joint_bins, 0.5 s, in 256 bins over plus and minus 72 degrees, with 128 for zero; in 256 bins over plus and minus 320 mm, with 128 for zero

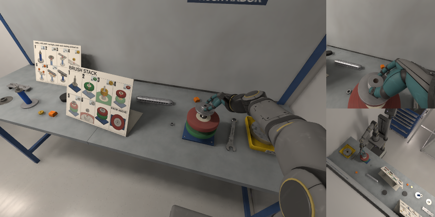R joints -2 3 -2 109 54 35 -20, 524 123 205, 4 62 -78, 100 -6 1, 20, tips 14 16 104, 14 59 106, 5 38 53. Torso joints 527. Base. Head 16 43. Camera 20 181 625, 71 20 -68, 27 -96 0

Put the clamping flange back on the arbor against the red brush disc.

129 129 128 131 134 125 120 15 128 128 128 128 128 128 128 128 128 128 128 128 128 128 128
